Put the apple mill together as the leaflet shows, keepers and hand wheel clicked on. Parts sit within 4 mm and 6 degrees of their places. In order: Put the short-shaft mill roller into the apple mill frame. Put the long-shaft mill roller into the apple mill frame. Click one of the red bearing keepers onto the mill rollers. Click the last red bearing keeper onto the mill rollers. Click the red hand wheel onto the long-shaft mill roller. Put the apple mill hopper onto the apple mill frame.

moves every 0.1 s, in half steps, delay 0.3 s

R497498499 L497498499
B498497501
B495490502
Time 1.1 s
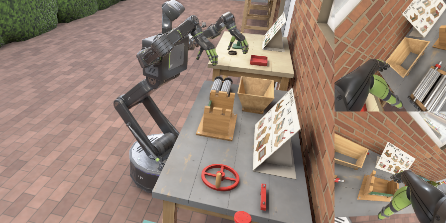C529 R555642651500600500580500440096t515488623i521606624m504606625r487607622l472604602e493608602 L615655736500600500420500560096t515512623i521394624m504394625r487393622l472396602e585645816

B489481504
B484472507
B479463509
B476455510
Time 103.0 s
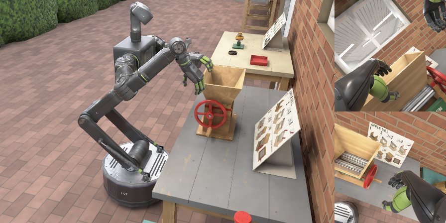C529 R529645567488594533591523466051t515514624i521580625m504580625r487580622l472582609e454642552 L548649627557576470437565542062t515492624i521415625m504415625r488414622l473412609e545661710

L468430517496518520500e513418521
L460422513502506520500e501390504
L458424507510490518500e483376478
L463438503515482514500e471388469
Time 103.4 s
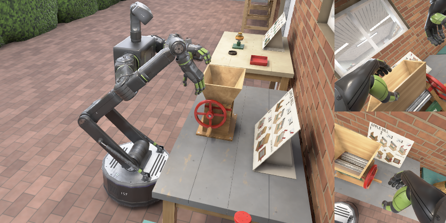C529 R529645567488594533591523466051t515514624i521580625m504580625r487580622l472582609e454642552 L542638629545580461435559548063t515492624i521415625m504415625r487414622l473412609e547648714

L472456505515480508500e469408474
L481474506512482505500e472436479
L488482508508484504500e476452485
L492488507505488503500e483466493
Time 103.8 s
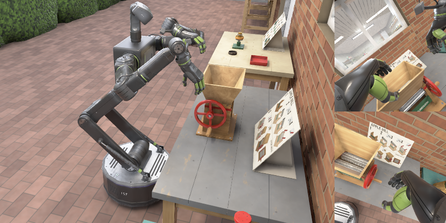C529 R529645567488594533591523466051t515514624i521580625m504580625r487580622l472582609e454642552 L535625630540588473425548545063t515492624i521415625m504415625r487414622l473412609e542624709

L493492504504494501500e486474496
L495496504502496499500e491484497
L497496503
hold
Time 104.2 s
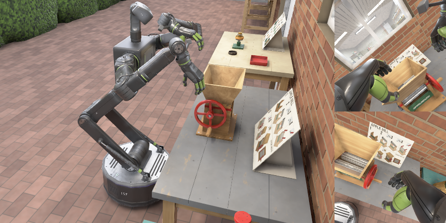C529 R529645567488594533591523466051t515514624i521580625m504580625r487580622l472582609e454642552 L533623631540590481420544540063t515492624i521415625m504415625r487414622l473412609e538616708

hold
hold
hold
hold
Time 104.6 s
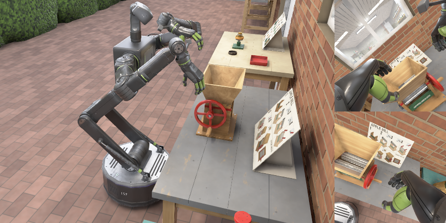C529 R529645567488594533591523466051t515514624i521580625m504580625r487580622l472582609e454642552 L533622631540590482419544539063t515492624i521415625m504415625r487414622l473412609e538615708

hold
hold
hold
hold
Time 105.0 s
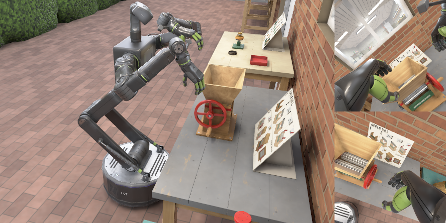C529 R529645567488594533591523466051t515514624i521580625m504580625r487580622l472582609e454642552 L533623631540590482419544539063t515492624i521415625m504415625r487414622l473412609e538615708

hold
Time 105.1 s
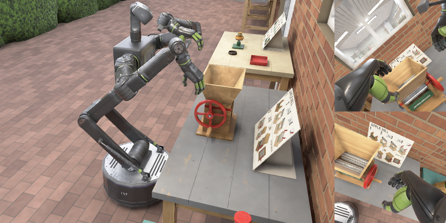C529 R529645567488594533591523466051t515514624i521580625m504580625r487580622l472582609e454642552 L533623631540590482419544539063t515492624i521415625m504415625r487414622l473412609e538615708

hold
hold
hold
hold
hold
hold
hold
hold
L499498503
done
